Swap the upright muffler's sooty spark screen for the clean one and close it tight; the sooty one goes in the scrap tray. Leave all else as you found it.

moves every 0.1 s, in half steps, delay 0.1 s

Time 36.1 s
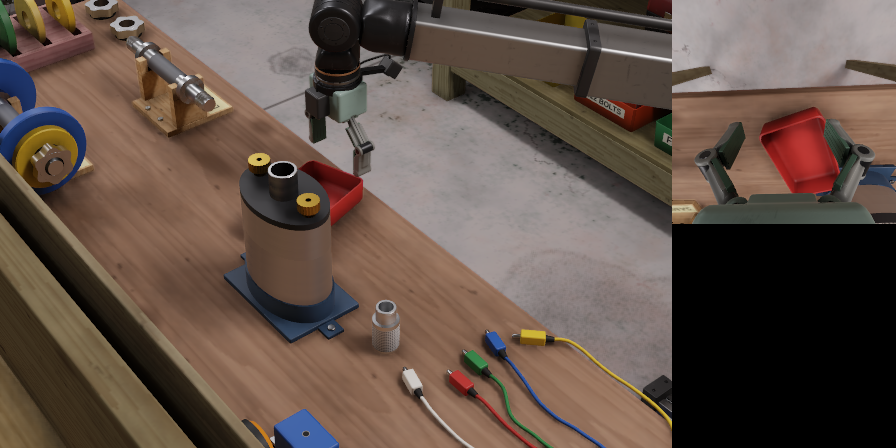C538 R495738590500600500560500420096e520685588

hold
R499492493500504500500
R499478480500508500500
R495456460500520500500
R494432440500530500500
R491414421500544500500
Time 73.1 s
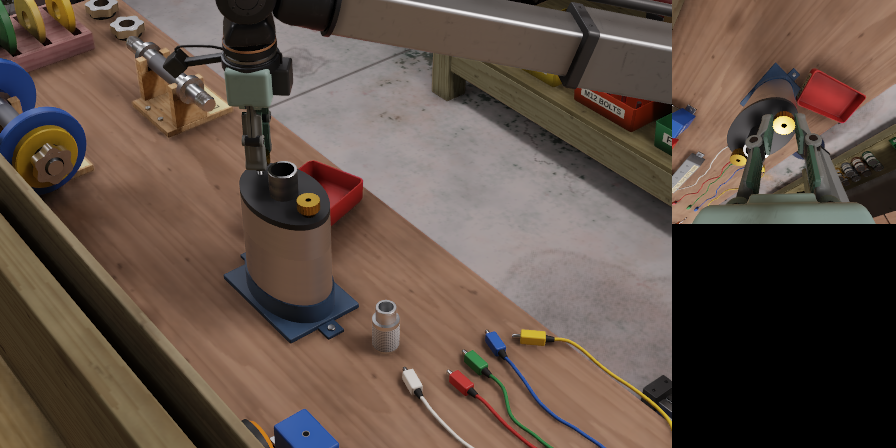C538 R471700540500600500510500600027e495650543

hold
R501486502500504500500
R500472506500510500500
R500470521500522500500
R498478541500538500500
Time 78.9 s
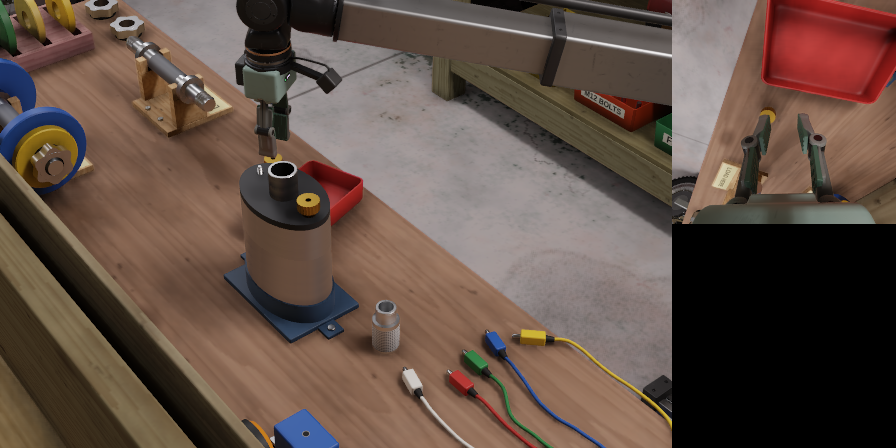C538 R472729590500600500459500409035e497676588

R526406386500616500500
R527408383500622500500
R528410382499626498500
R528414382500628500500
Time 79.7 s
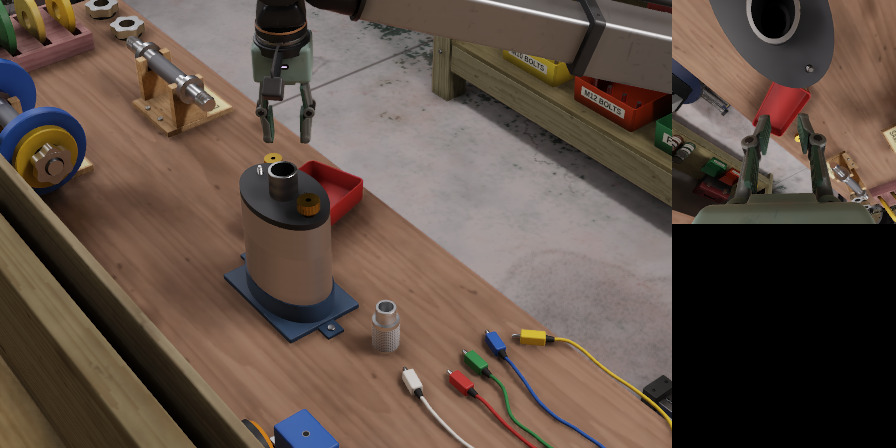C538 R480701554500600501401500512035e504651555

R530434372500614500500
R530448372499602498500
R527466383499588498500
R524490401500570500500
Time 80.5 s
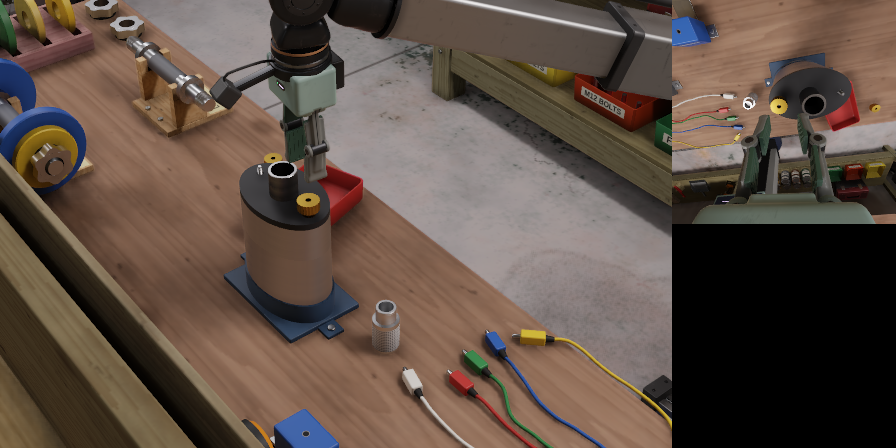C538 R487690521500600501450500586035e510641525

hold
hold
hold
hold
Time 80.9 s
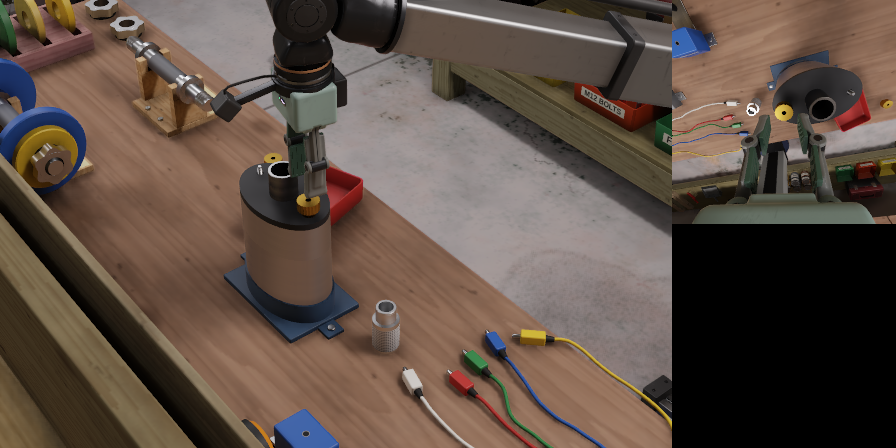C538 R487694519500600500457500590035e511645525

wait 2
R500512500500500500497
R498524501
R498534501
R498538501
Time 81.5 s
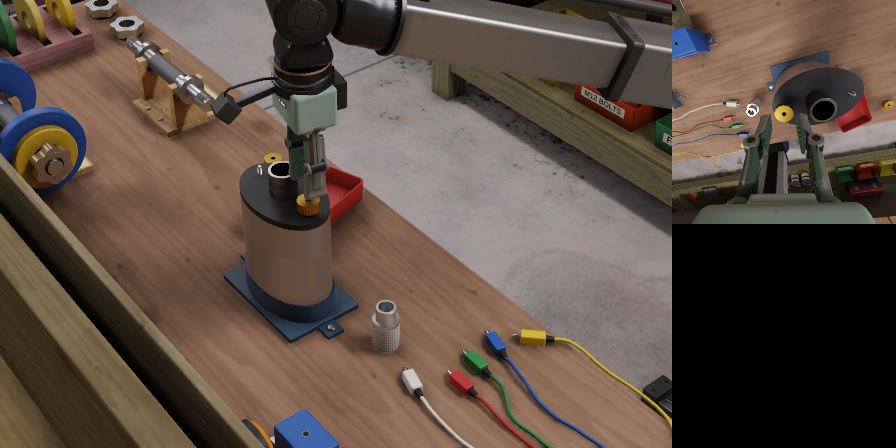C538 R487694519500600500457500590032e511646525

R500536500
R500532500
R500522500
hold
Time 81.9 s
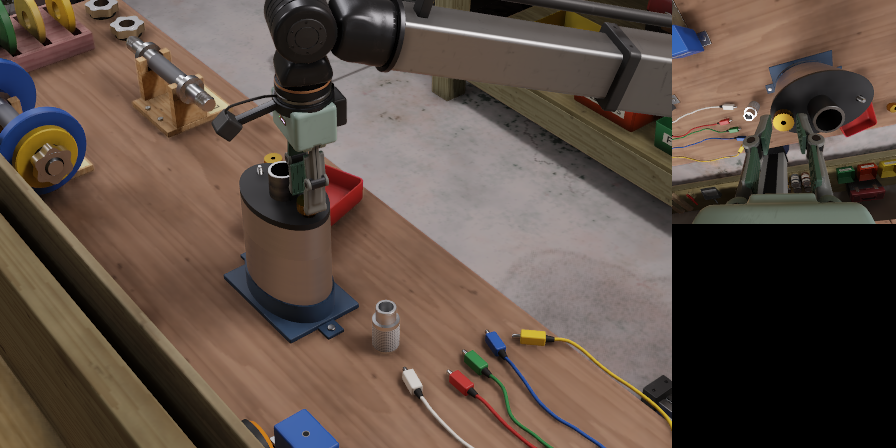C538 R487700519500600500457500590032e511651525

hold
hold
hold
R500500500500500500485
hold
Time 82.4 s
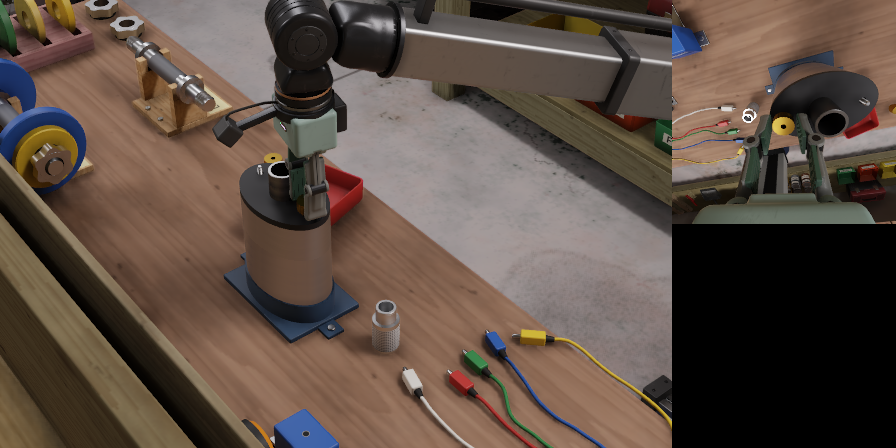C538 R487702519500600500457500590032e511652525

R502500499
hold
hold
hold
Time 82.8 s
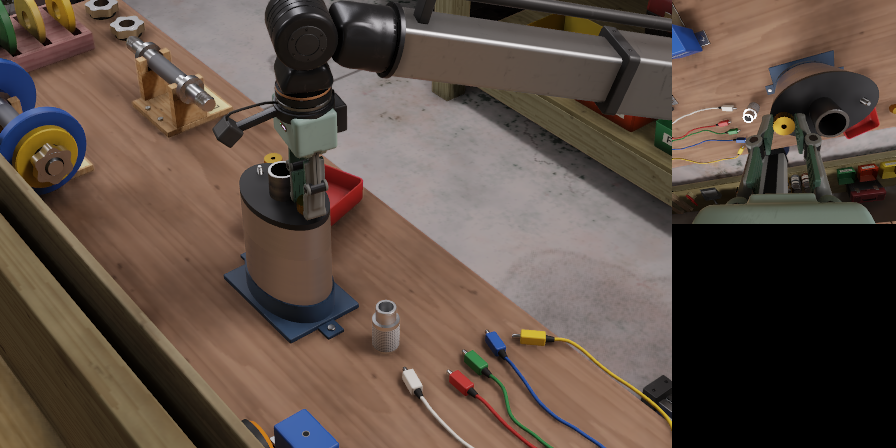C538 R487702519500600500457500590027e511652525

R500500500502474499500
R500500500502430499500
R500500500502386499500
R500500500500360500500
R500500500500350500500
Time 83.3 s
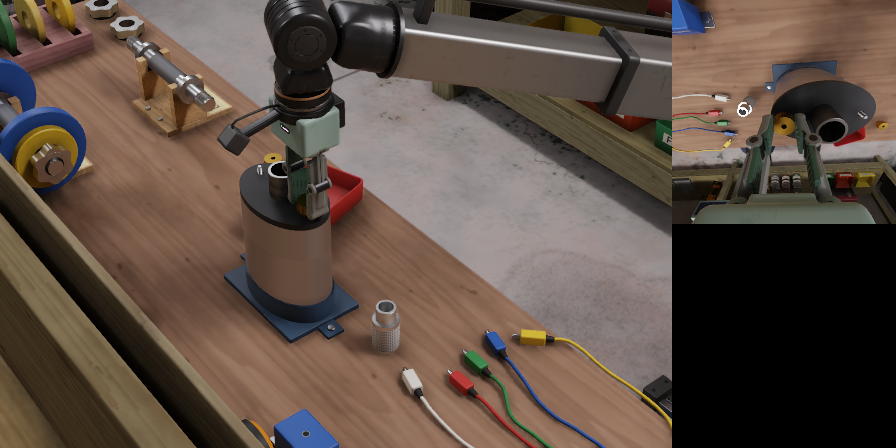C538 R487702519500600500434500576027e511652524

R500500500500346500500
R500500500500344500500
R500500500500342500500
R498500501500342500500
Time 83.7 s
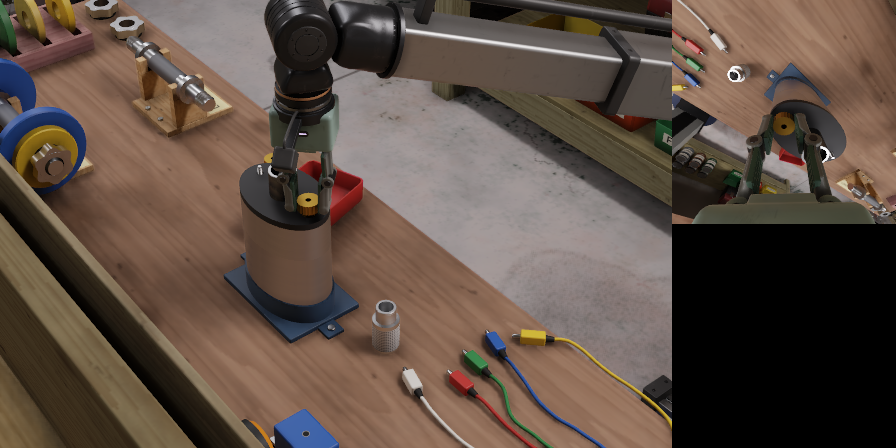C538 R487702519500600500401500516027e511652524

R498500501500342500500
R498500501500342500500
R498500501500342500500
R498500501500342500500
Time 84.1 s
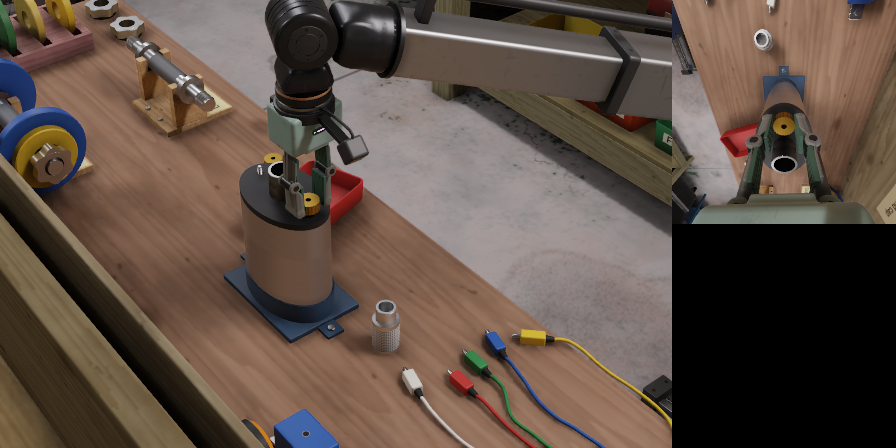C538 R487702519500600500429500429027e511652525

R498500501500342500500
R498500501500342500500
R497500500500344500500
R497500500500344500500
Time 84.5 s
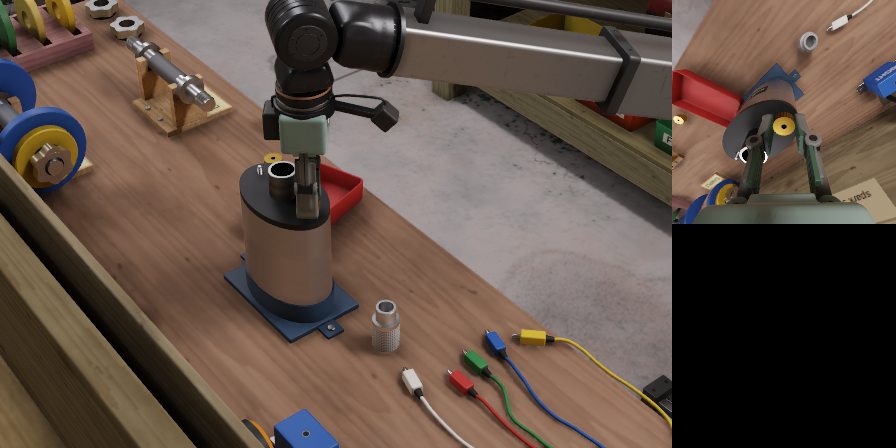C538 R487702519500600500505500400027e511652525

R497500500500342500500
R499500498500342500500
R499500498500342500500
R499500498500342500500
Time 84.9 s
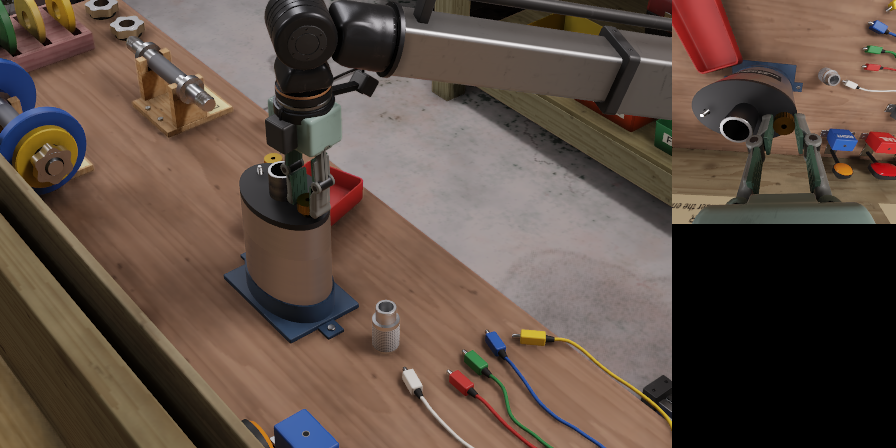C538 R487702519500600500570500429027e511652525

R499500498500342500500
R499500498500342500500
R499500498500342500500
R499500498500342500500
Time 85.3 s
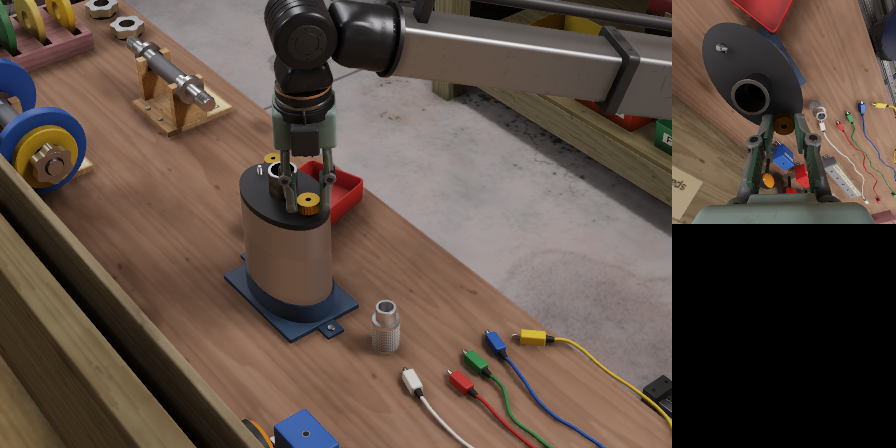C538 R487702519500600500599500515027e511652525

R500500500500342500500
R500500500500344500500
R500500500500344500500
R500500500500368500500
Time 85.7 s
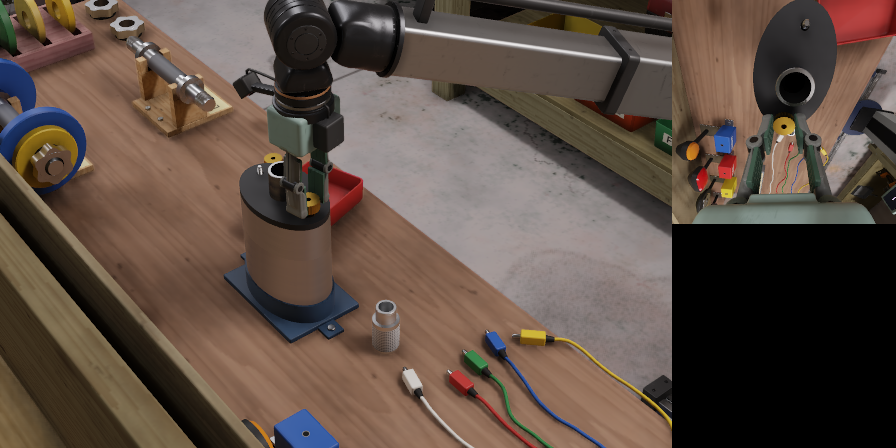C538 R487702519500600500563500577027e510652525

R500500500500412500500
R500500500500454500500
hold
hold
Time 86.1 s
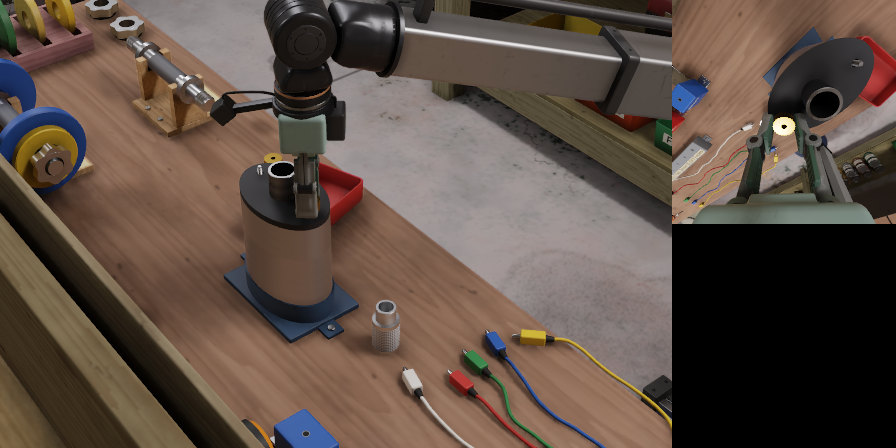C538 R487702519500600500501500600027e510652525

hold
hold
R500500500500500500510
R500500500500500500505
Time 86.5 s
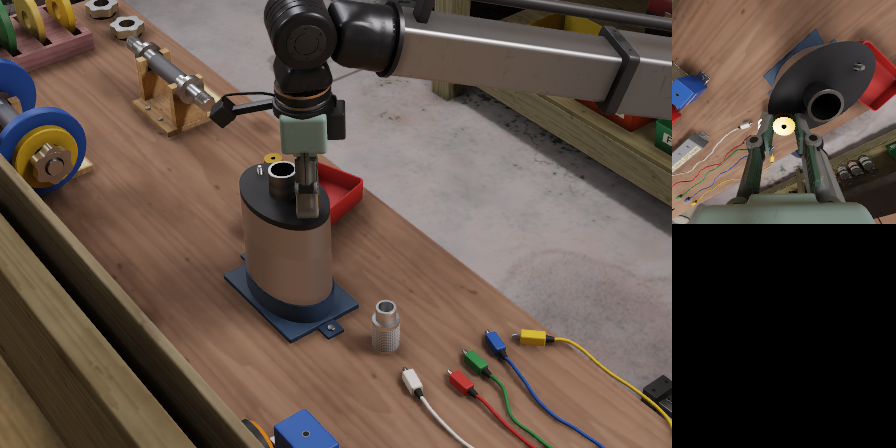C538 R487702519500600500499500600027e510652525

hold
hold
hold
hold
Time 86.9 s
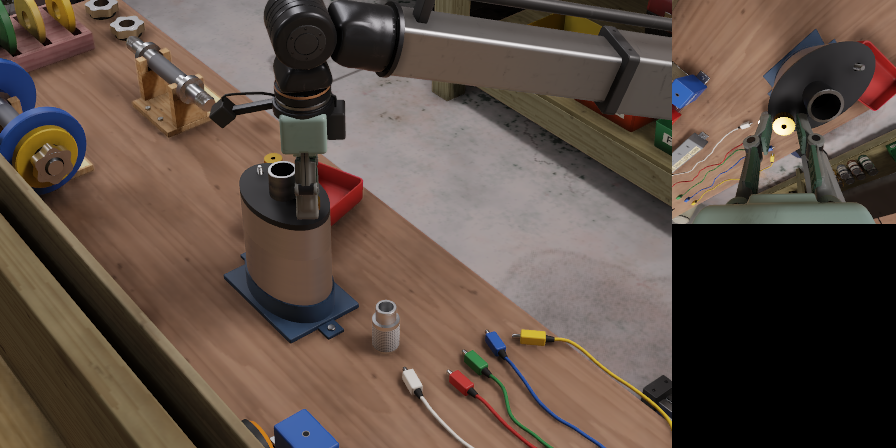C538 R487702519500600500499500600032e510652525

R500500500500526500500
R500500500500570500500
R500500500500612500500
R500500500500640500500
R500500500500650500500
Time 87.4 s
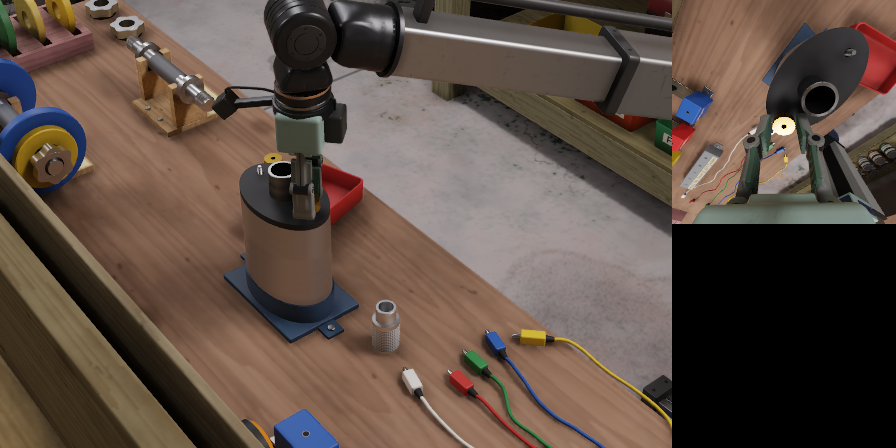C538 R487702519500600500525500597032e510652525

R500500500500656500500
R500500500500656500500
R500500500500658500500
R500500500500658500500
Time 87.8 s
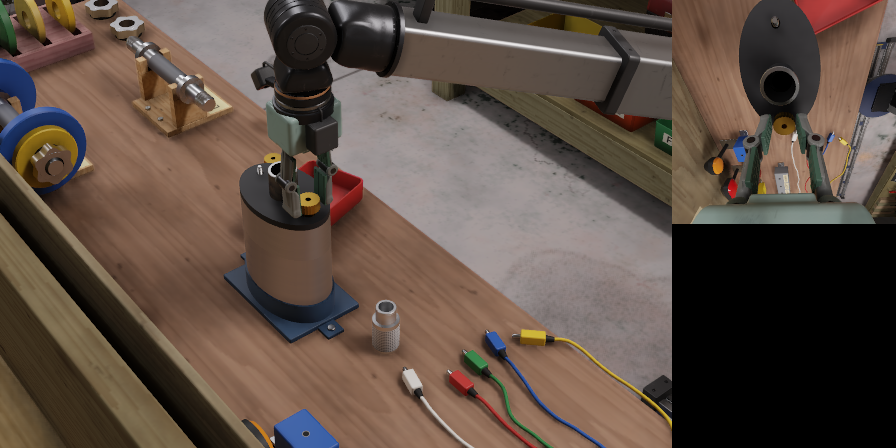C538 R487702519500600500587500548032e511652525

R500500500500658500500
R500500500500656500500
R500500500500656500500
R500500500500656500500
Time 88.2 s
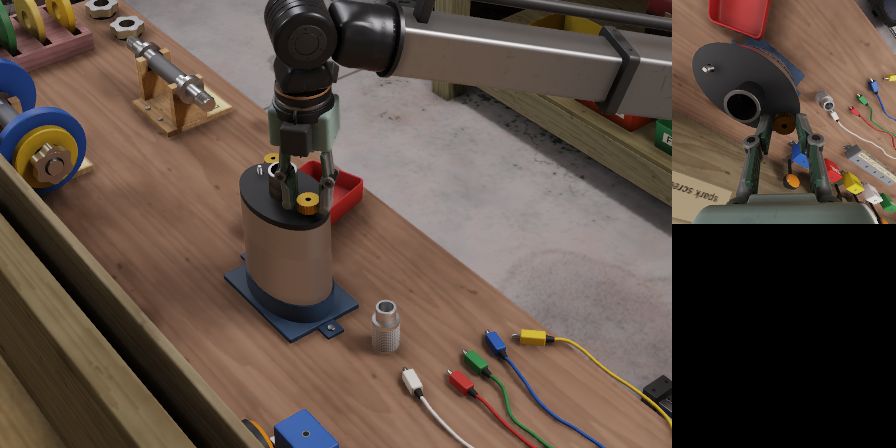C538 R487702519500600500595500468032e511652525

R500500500500658500500
R500500500500658500500
R500500500500658500500
R500500500500658500500
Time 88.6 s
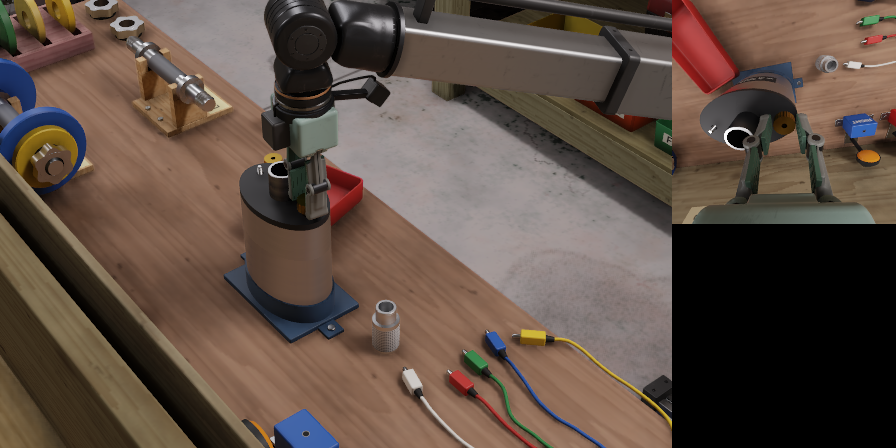C538 R487702519500600500540500408032e511652525

R500500500500658500500
R500500500500658500500
R500500500500656500500
R500500500500656500500
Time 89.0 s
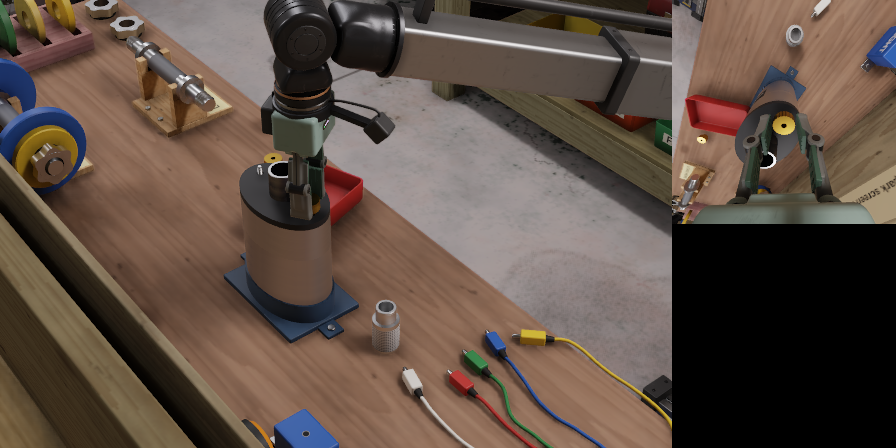C538 R487702519500600500468500405032e510652524

R500500500500656500500
R500500500498658501500
R500500500500658500500
R500500500500658500500
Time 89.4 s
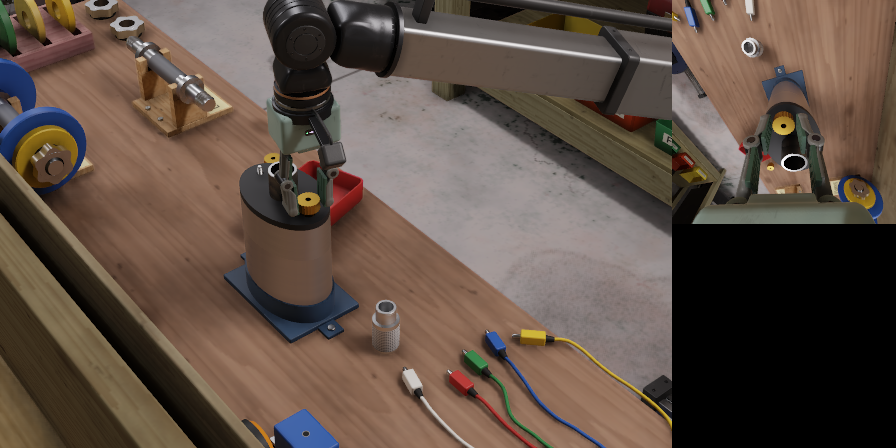C538 R487702519500600500405500469032e510652525

R500500500500658500500
R500500500500658500500
R500500500500658500500
R500500500500632500500
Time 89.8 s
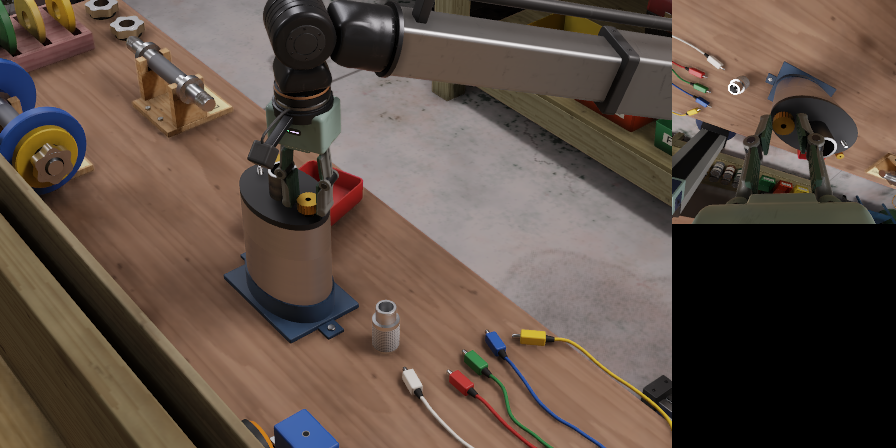C538 R487702519500600500414500550032e510652525

R500500500500588500500
hold
hold
hold
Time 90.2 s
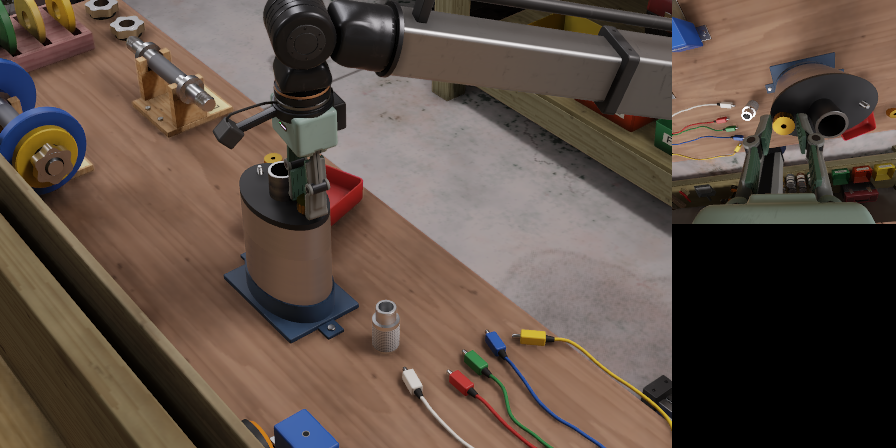C538 R487702519500600500455500589032e510652525

hold
hold
R500500500500500500491
hold
hold
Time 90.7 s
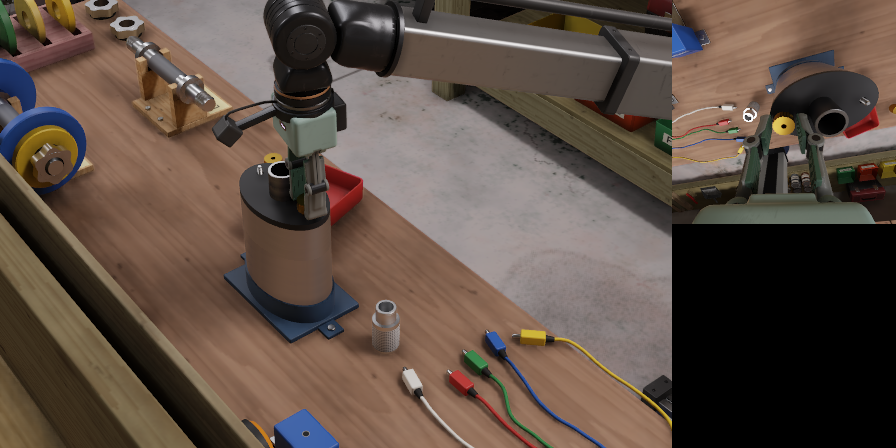C538 R487702519500600500457500590032e510652525

hold
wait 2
R500500500500474500500
R500500500500430500500
R500500500500388500500
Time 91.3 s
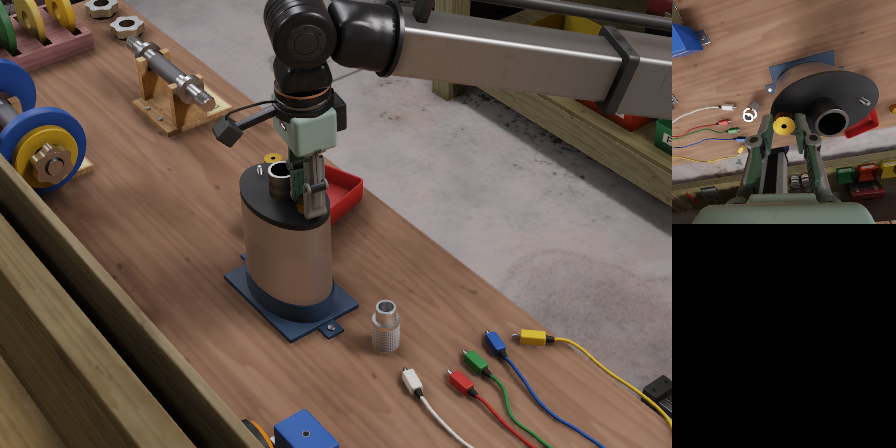C538 R487702519500600500455500589027e510652525

R500500500500360500500
R500500500500350500500
R500500500500346500500
R500500500500344500500
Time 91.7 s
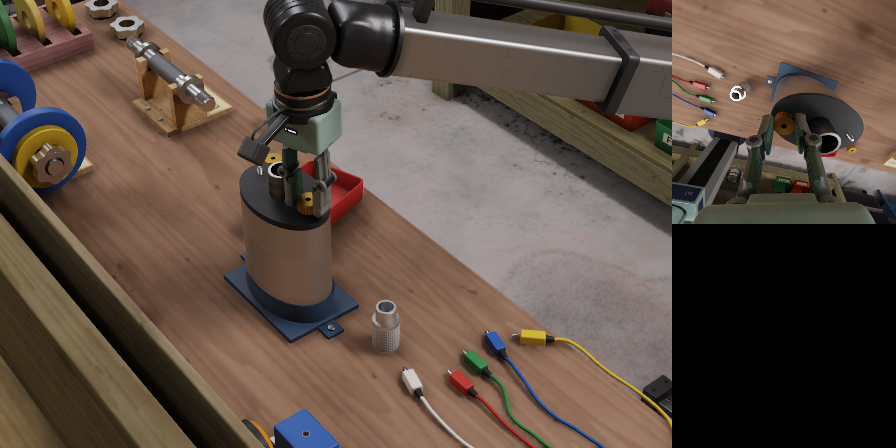C538 R487702519500600500410500545027e510652525

R500500500500342500500
R500500500500342500500
R500500500500342500500
R500500500500342500500
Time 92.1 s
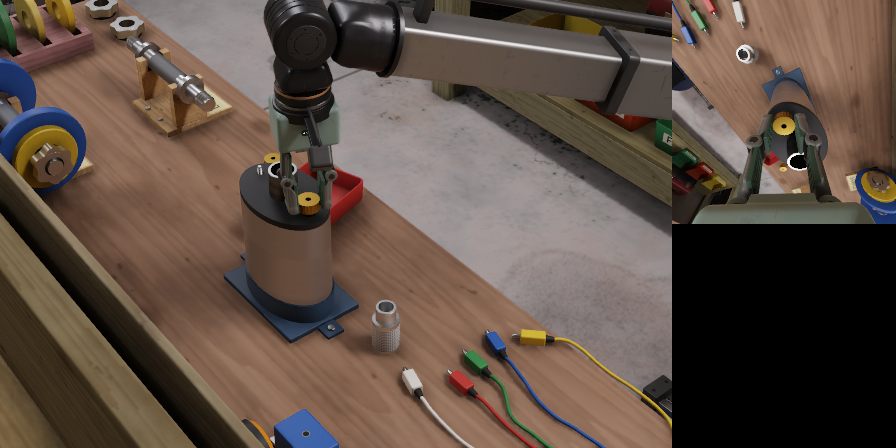C538 R487702519500600500407500464027e510652524

R500500500500342500500
R500500500500342500500
R500500500500342500500
R500500500500342500500
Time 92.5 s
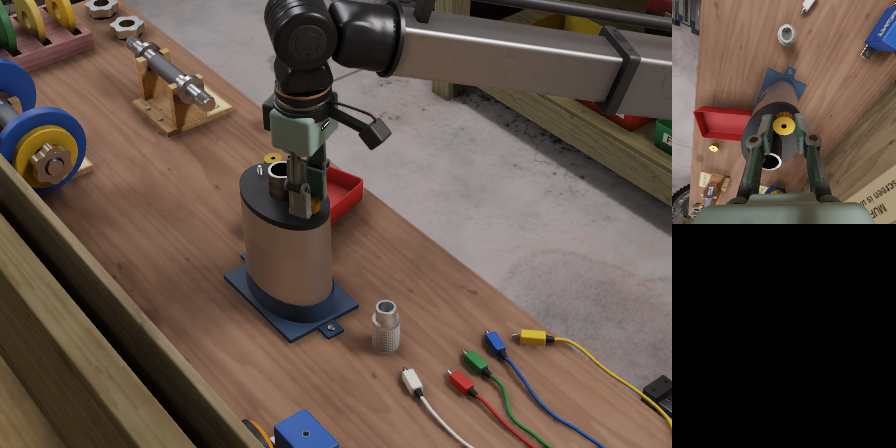C538 R487702519500600500464500407027e511652524

R500500500500344500500
R500500500500344500500
R500500500500344500500
R500500500500342500500
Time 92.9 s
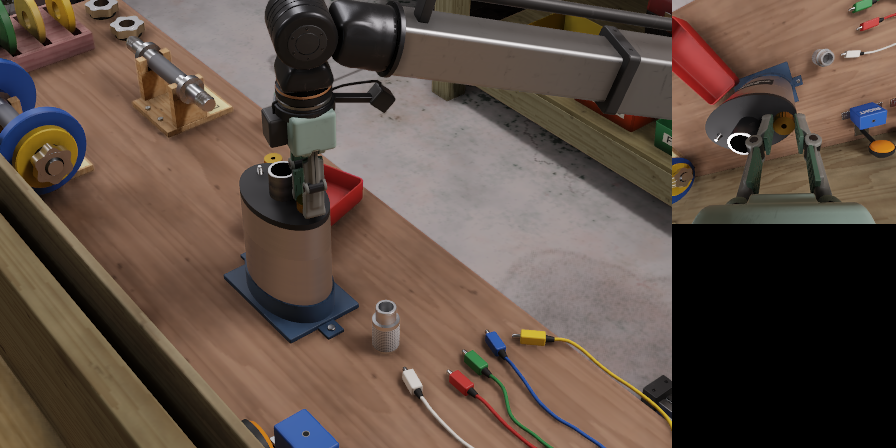C538 R487702519500600500536500407027e511652525

R500500500500342500500
R500500500500342500500
R500500500500342500500
R500500500500342500500
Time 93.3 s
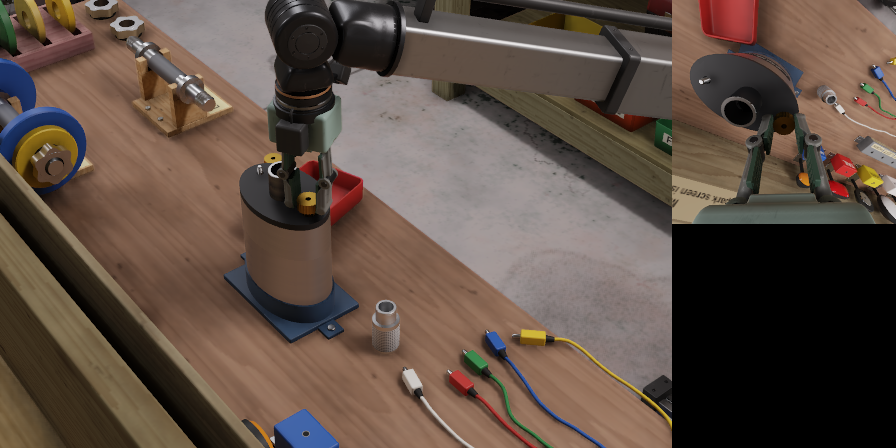C538 R487702519500600500596500473027e511652525

R500500500500342500500
R500500500500342500500
R500500500500342500500
R500500500500342500500
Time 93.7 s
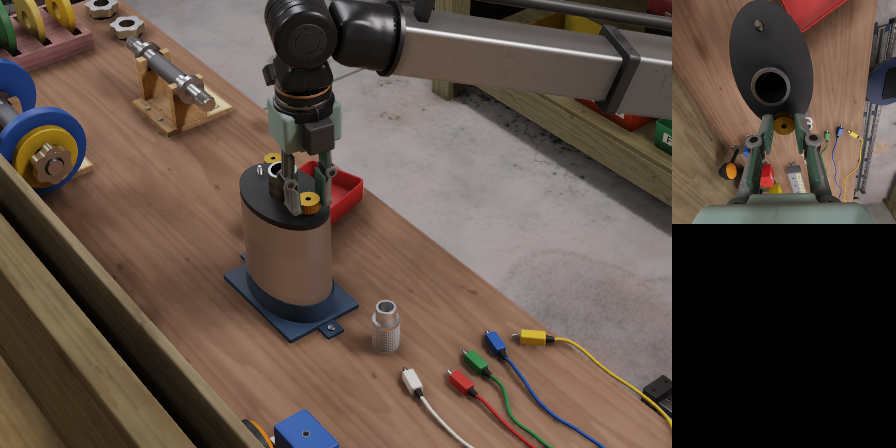C538 R487702519500600500584500554027e511652525

R500500500500342500500
R500500500500368500500
R500500500500412500500
hold
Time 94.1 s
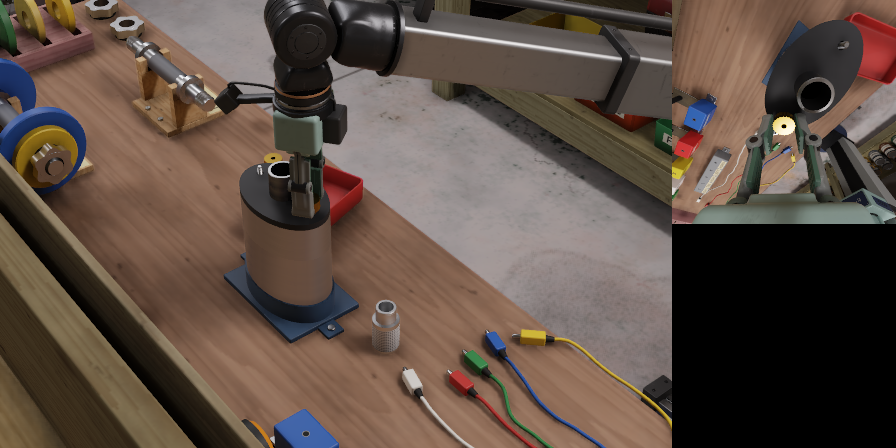C538 R487702519500600500518500598027e511652525

hold
hold
hold
hold
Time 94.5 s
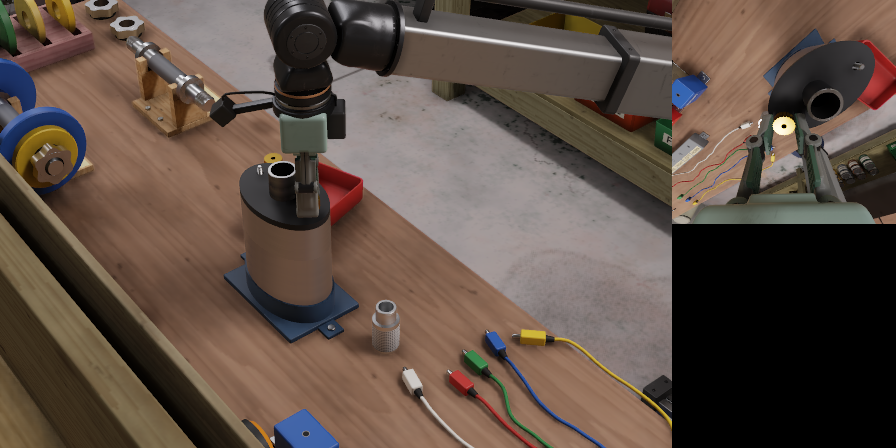C538 R487702519500600500499500600027e511652525

R500500500500500500510
R500500500500500500505
hold
hold
R500500500500524500500
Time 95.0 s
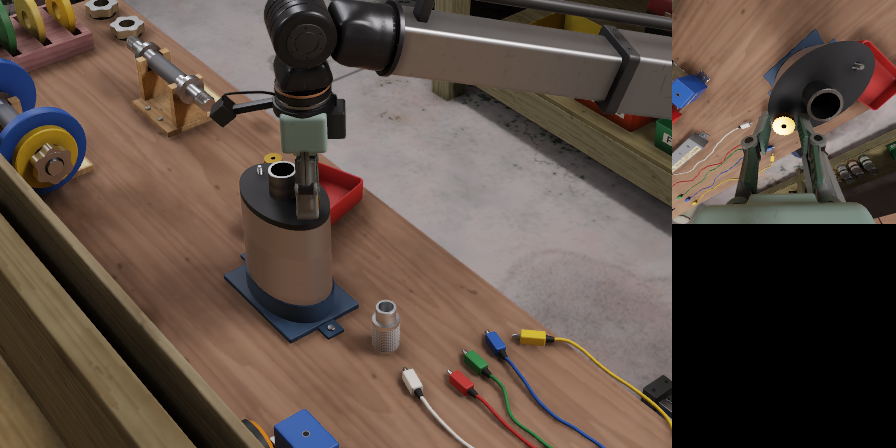C538 R487702519500600500499500600032e510652525

R500500500500570500500
R500500500500612500500
R500500500500640500500
R500500500500650500500
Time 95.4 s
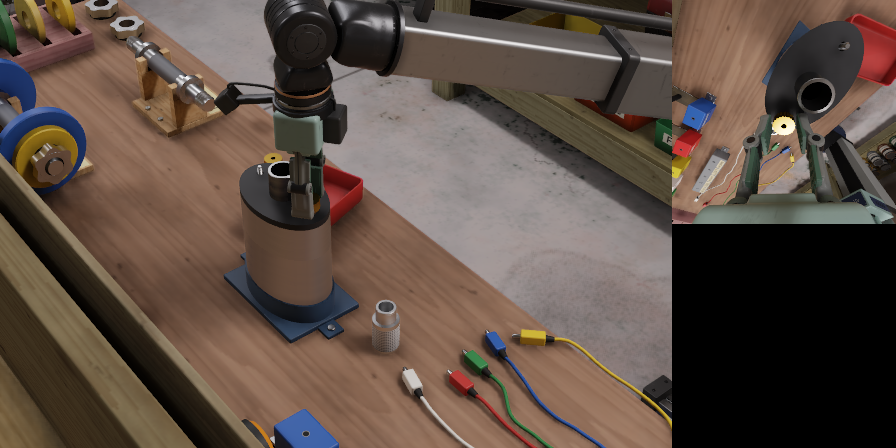C538 R487702519500600500534500594032e511652525

R500500500500656500500
R500500500500656500500
R500500500500658500500
R500500500500658500500
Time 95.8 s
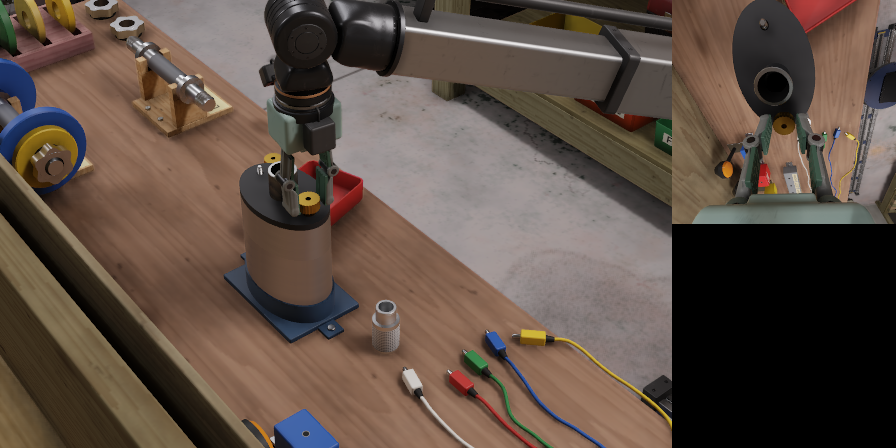C538 R487702519500600500592500539032e511652525

R500500500500658500500
R500500500500658500500
R500500500500656500500
R500500500500656500500
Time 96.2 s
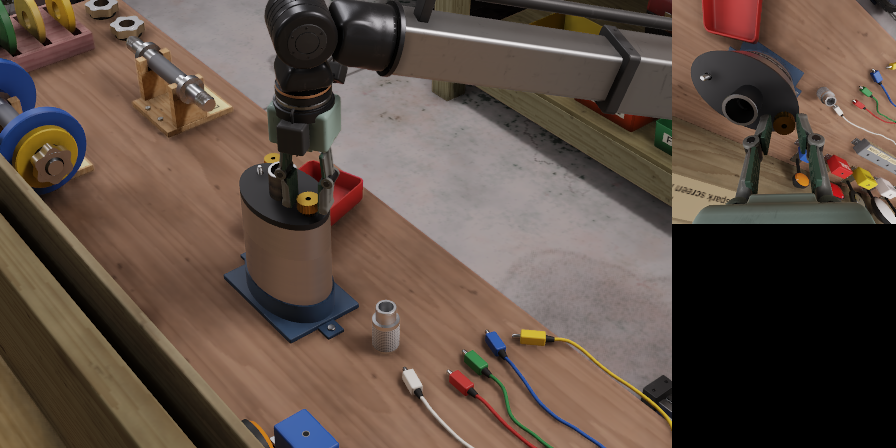C538 R487702519500600500591500458032e511652525

R500500500500656500500
R500500500500658500500
R500500500500658500500
R500500500500658500500
